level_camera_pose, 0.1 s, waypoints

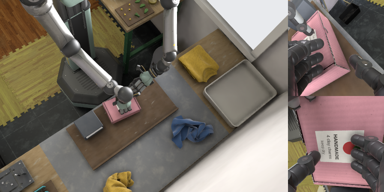R 24 1405 462, -6 99 12, 46 14 -88, 46, tips 0 -33 145, 23 31 147, 0 31 147, -23 30 147. L 76 1420 563, -76 48 -44, -4 64 77, 39, tips 0 29 145, 23 -27 147, 0 -27 147, -23 -27 147. Base. Camera 1484, 10 93 34, 99 -11 0
R506851366494599512546514412046t500500500i500500500m500500500r500500500 L519855391424548456496564577039t500500500i500500500m500500500r500500500 B500500500

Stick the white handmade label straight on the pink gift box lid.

R507851364494599512546513412046t500500499i500501500m500501500r500501500 L519857392425550457496562579038t500499499r500517495
